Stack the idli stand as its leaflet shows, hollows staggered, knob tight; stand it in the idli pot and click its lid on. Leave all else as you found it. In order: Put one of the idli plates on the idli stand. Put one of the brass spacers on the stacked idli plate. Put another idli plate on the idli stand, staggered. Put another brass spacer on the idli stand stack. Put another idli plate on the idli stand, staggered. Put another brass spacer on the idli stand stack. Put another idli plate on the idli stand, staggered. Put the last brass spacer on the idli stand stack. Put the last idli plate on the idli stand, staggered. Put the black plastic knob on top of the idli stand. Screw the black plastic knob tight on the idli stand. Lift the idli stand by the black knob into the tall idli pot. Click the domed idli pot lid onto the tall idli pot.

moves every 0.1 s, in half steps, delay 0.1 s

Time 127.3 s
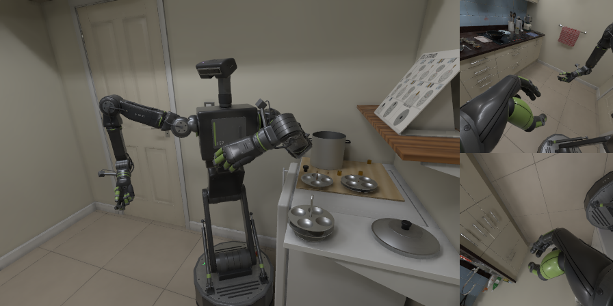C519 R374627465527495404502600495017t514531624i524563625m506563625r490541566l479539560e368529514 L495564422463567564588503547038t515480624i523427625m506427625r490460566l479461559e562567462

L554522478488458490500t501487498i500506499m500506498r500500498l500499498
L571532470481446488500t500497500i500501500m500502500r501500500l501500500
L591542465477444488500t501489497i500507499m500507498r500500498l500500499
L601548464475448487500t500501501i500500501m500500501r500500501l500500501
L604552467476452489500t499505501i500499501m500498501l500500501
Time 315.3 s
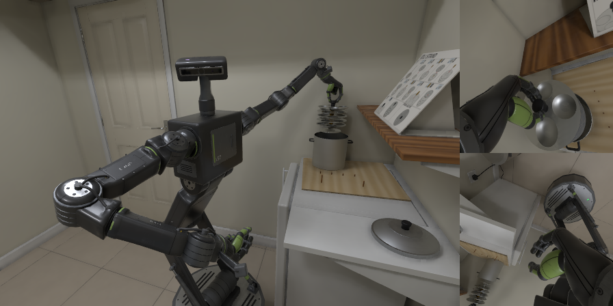C519 R511616395560494580497599510016t515531624i523563625m506563625r490540566l479539560e410565365 L649544589500600498400500494024t514473624i523435625m505433625r490457556l478458551e566540578

hold
hold
hold
hold
L504506493503500499500
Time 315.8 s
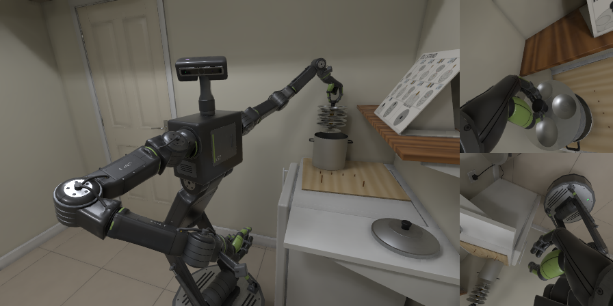C519 R511616395560494580497599510016t515531624i523563625m506563625r490540566l479539560e410565365 L649544589500600498400500494024t514473624i523435625m505433625r490457556l478458551e566540578

L511526490504500500500
L507550493
L500566496
L496576500500500500500t504472489
L493578500
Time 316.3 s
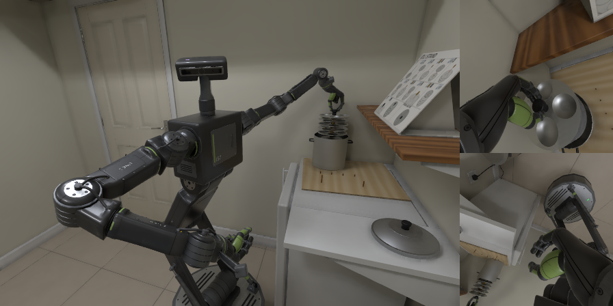C519 R511616395560494580497599510016t515531624i523563625m506563625r490540566l479539560e410565365 L651558588499600500400499494024t514473624i523435625m505433625r490457556l478458551e565548582

L492578497
L494578498
L494578498
Re503500499 L494574498e479534515
L494558498
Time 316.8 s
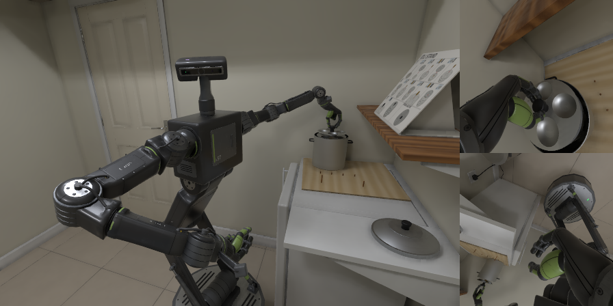C519 R510616395560494580497599510016t515531624i523563625m506563625r490540566l479539560e410565365 L651583588499600500400499494024t515473624i523435625m505433625r490457556l478458551e557559589

L496538500
L497520498
L496512500
L494508498
L495508497500502500500
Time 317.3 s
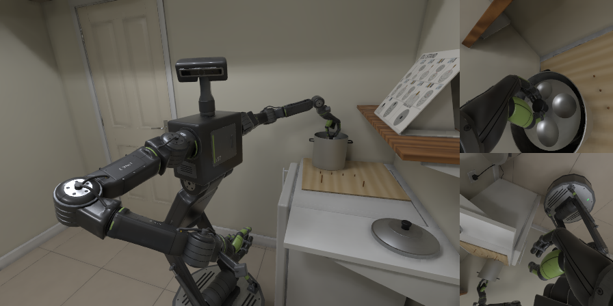C519 R510616395560494580497599509016t515531624i523563625m506563625r490540566l479539560e410565365 L651595588499600500400499493024t515473624i523434625m505433625r490457556l478458551e554564591

L497508498
L496506500
L496498500
hold
hold
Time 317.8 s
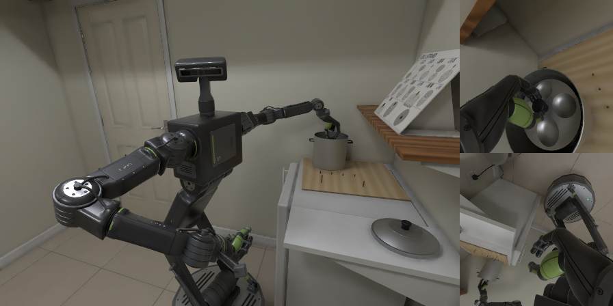C519 R510616395560494580497599510016t515531624i523563625m506563625r490540566l479539560e410565365 L651598587500600500400500494024t515473624i523435625m505434625r490457556l478458551e553565591

L496504500t501478493i498511497m500511496
Lt500492498i499504499m500504499
Lt500501500i500499500m500499500
Lt500503500i500497500m500497500
Lt500505500i500495500m500495500
Lt500515500i500485500m501485500r500501502l500501501
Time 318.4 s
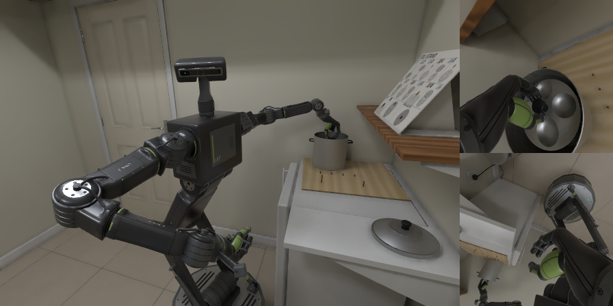C519 R510616395560494580497599510016t515531624i523563625m506563625r490540566l479539560e411565365 L651598587500600500400500494028t515475624i523433625m505432625r490457556l478458551e553565591

Lt500512500i500486500m501485500r500502506l501502505
Lt500508500i500491500m501492500r500501504l500501504
Lt500501500i500499500m501500500r500501503l500501503
Lr500500502l500500502
L500494500
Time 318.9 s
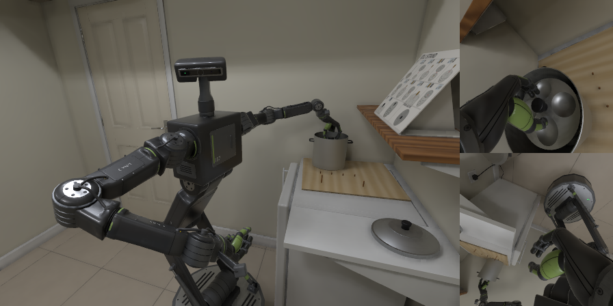C519 R510616395560494580497599510016t515531624i523563625m506563625r490540566l479539560e411565365 L651599587499600500400499494054t515487624i523419625m506419625r490459561l478460556e553565591

L500482500r500500502
L498468499r500500502l500500502
L498454499r500500502
L498442496r500500502
L495436482l501500501
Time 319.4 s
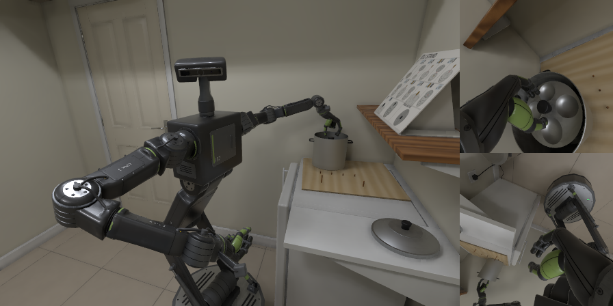C519 R510616395560494580497599510016t515531624i523563625m506563625r490540566l479539560e410565365 L651592588499600500400499494052t515487624i523420625m507420625r490459564l478460558e554563591

L491440466r500501501
L486454437r500501501
L480470409498500499500l500501501
L475488390495500497500
L475502380492502497500
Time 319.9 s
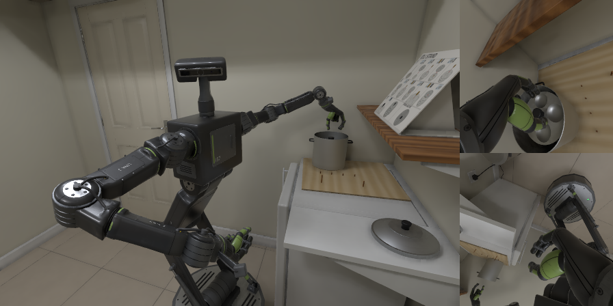C519 R510616395560494580497599510016t515531624i523563625m506563625r490540566l479539560e410565365 L647580571500600499400500494052t515487624i523420625m507420625r490460566l479461560e556561590

L475514375491504499500
L478520375491504499500
L479524376491504499500
L481528377492502497500
L483530378490502496500e530478474
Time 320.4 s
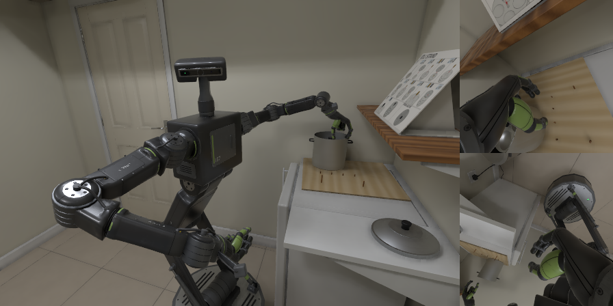C519 R510616395560494580497599510016t515531624i523563625m506563625r490540566l479539560e410565365 L642585537501600492400501497052t515487624i523420625m507420625r490460566l478461560e559559588

Re501496498 L485532379489504498500e536468469
L488534381491504499500e539466461
L491536380492502497500e546466451
L491538380492502497500
L491538380490504496500
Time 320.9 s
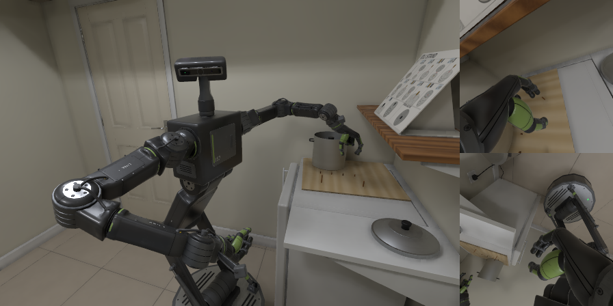C519 R510616395560494580497599510016t515531624i523563625m506563625r490540566l479539560e411565365 L639595503503599484400503499052t515487624i523420625m507420625r490460566l478461560e569551578

L494540383490504496500
L498540383490504496500
L501540382492502497500e547488404
L503540383492502497500e542498401
R497498501 L508538382490504496500e536506395
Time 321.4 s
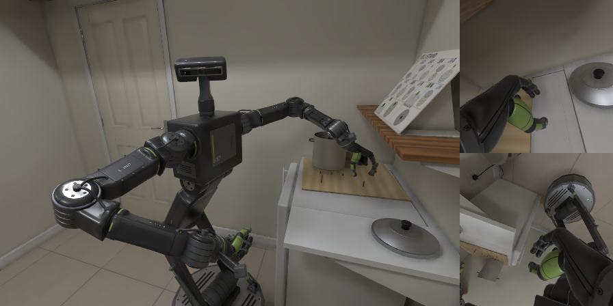C519 R510616395560494580497599510016t515531624i523563625m506563625r490540566l479539560e410565365 L638607470504597477400505502052t515487624i523420625m507420625r490460566l478461560e583546555

L512540384490504496500
L518538386490502496500
L524536387492502497500
L529532395495502497500
L532524409e494528397
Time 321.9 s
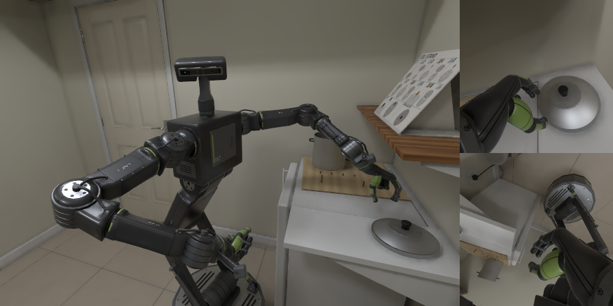C519 R510616394560494580497599510016t515531624i523563625m506563625r490540566l479539560e410565365 L642617440504595471400506504052t515487624i523420625m507420625r490460566l478461560e590552526

L533516429e489524410
L534508446e485526427
L529504466e486522444
L522496481
L513498494
